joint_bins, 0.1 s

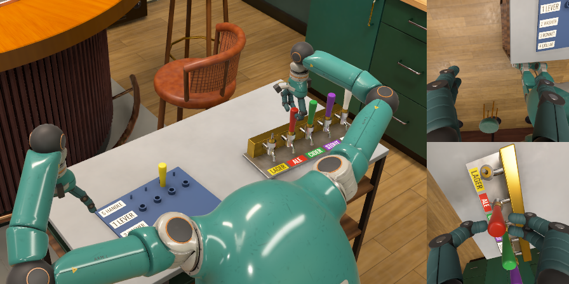R joints 98 91 -66 88 -79 95 -150, 509 -440 180, 0 0 -100, 99 -16 0, 30, tips 0 -24 129, 12 24 131, -12 23 131. L joints 133 124 -75 123 -58 115 -56, 276 421 307, -1 -1 -100, 0 -100 1, 126, tips 0 75 145, 12 -74 147, -12 -74 147. Torso joints 415. Base. Camera -745 634 1335, 67 -41 -62, -50 -87 4

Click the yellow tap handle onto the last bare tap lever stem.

130 128 129 127 128 132 128 62 128 128 128 128 128 128 128 128 128 128 128 128 128 128 128 128 255 128 128 128 128 128 128 128 128 128 128 128 128 128
